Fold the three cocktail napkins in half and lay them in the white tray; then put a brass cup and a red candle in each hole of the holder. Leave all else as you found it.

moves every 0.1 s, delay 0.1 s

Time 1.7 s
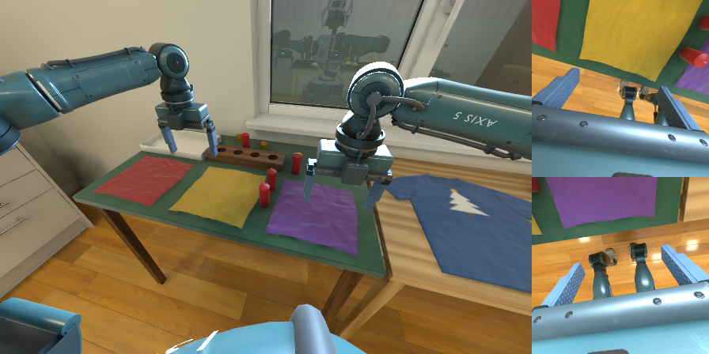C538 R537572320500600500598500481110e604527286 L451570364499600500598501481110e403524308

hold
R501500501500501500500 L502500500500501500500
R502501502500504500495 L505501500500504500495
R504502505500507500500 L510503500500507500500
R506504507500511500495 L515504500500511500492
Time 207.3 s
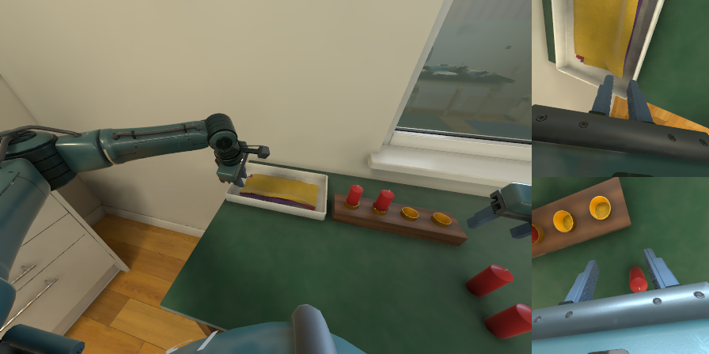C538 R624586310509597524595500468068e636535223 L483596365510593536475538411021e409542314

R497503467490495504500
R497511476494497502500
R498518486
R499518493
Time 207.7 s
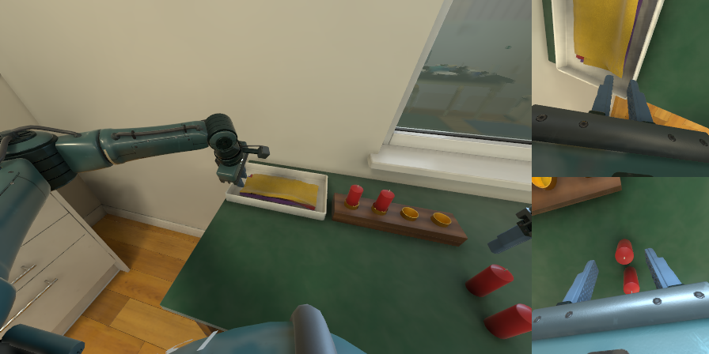C538 R622588298504599513596500473068e635539217 L483596365510593536475538411021e409542314

R500513496
hold
R500502499
hold
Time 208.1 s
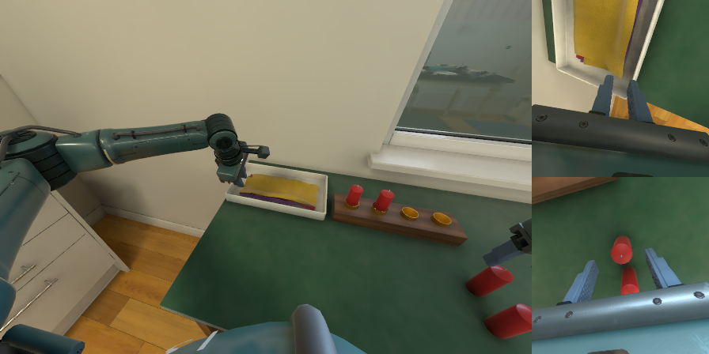C538 R622593297504599513596500473068e635539216 L483596365510593536475538411021e409542314

hold
R500504500500500500497
R501509500500500500493
R501516500
R501521501500500500496
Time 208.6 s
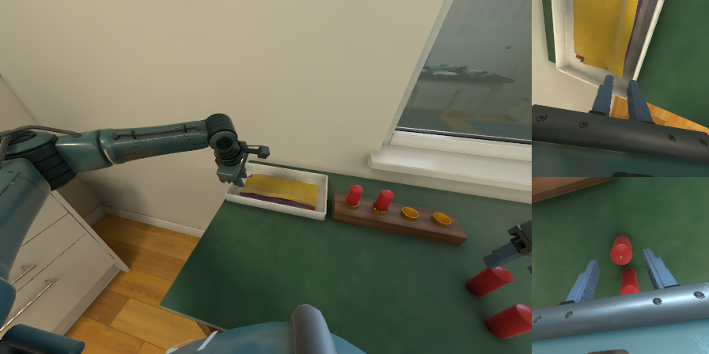C538 R622595297504599513596500473061e635540216 L483596365510593536475538411021e409542314

R501524500
R501523500
R500518500
R500512500
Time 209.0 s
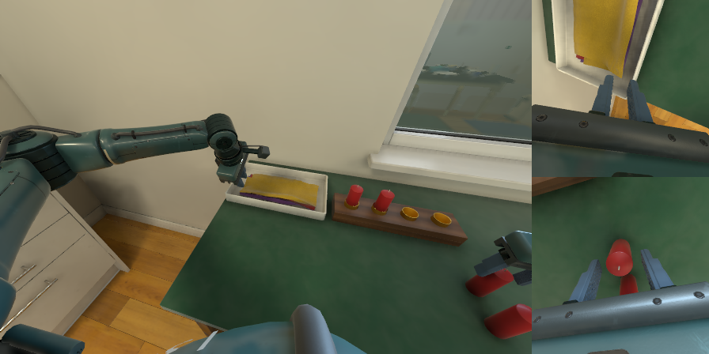C538 R623605297504599513596500473057e635540217 L483596365510593536475538411021e409542314

hold
R500502500500500500497
R500500501500500500497
hold
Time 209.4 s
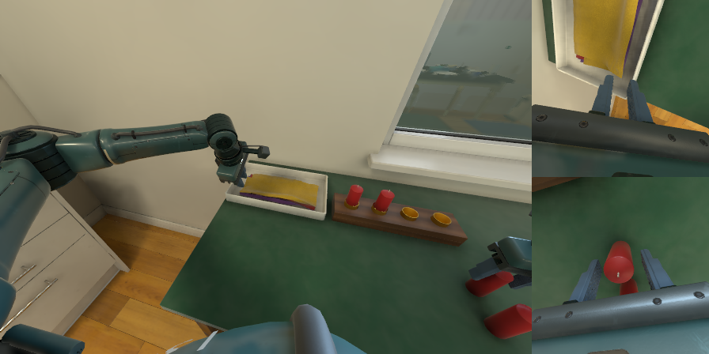C538 R623607297504599513596500473054e636540217 L483596365510593536475538411021e409542314

R500500500
hold
hold
R500500500500500500493
hold
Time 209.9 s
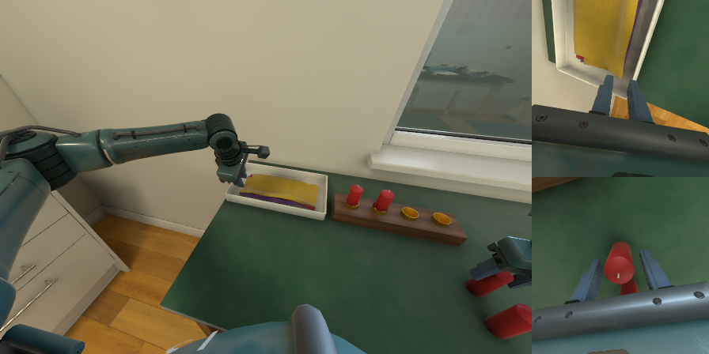C538 R623607297504599513596500473047e636540217 L483596365510593536475538411021e409542314

R500500500500500500494
hold
hold
hold
R500500500500500500493
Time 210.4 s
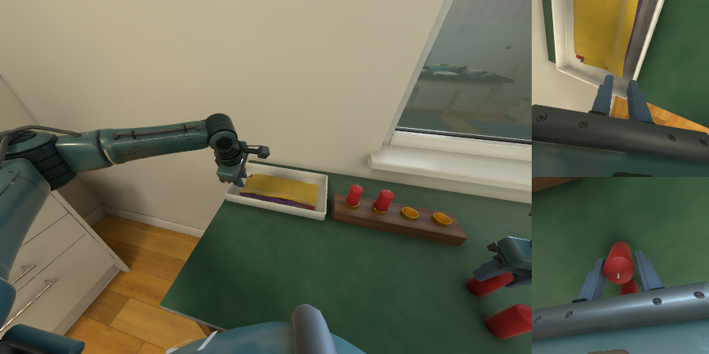C538 R623607297504599513596500473041e636540217 L483596365510593536475538411021e409542314

hold
R500500500500500500493
hold
hold
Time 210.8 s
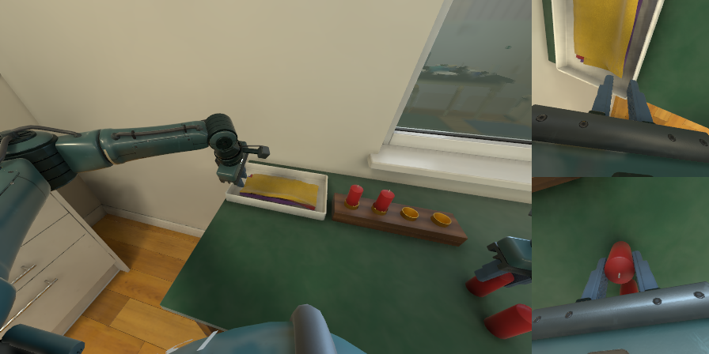C538 R623607297504599513596500473034e636540217 L483596365510593536475538411021e409542314

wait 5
R500495501
R499489502
R499481503
R499475504
R498469507
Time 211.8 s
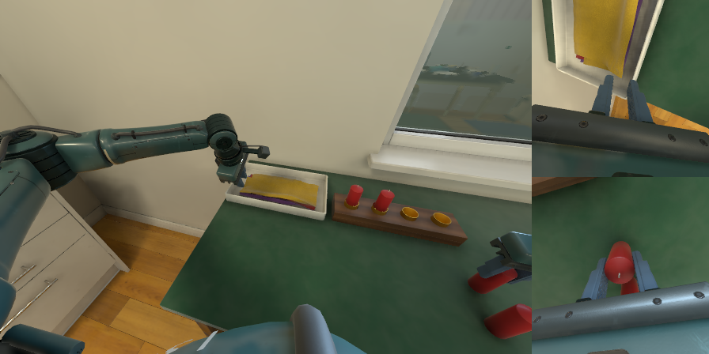C538 R622603297504599513596500473034e635540217 L483596365510593536475538411021e409542314

R497468511
R494473517e499486519
R492481524
R490489531
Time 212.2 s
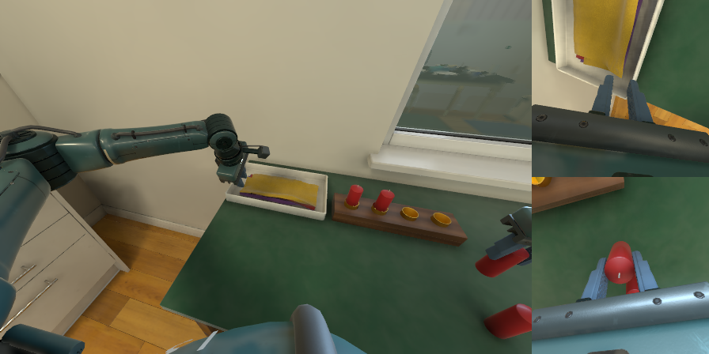C538 R621591302504599513596500473034e636537222 L483596365510593536475538411021e409542314

R488496535
R487498538
R486498538
R486498538
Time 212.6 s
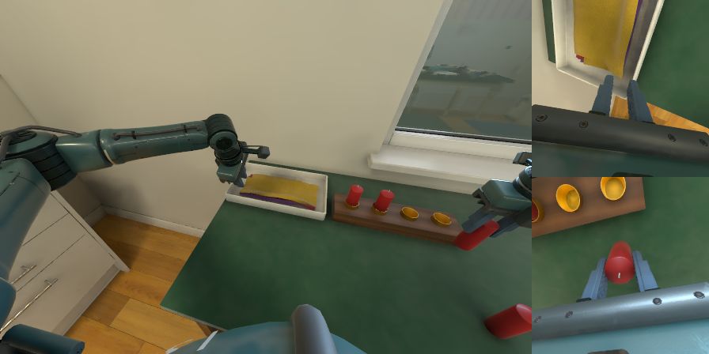C538 R616588318504599513596500473034e633529241 L483596365510593536475538411021e409542314

R487498538e487488537
R487498538501500501500
R487499537
R489505531
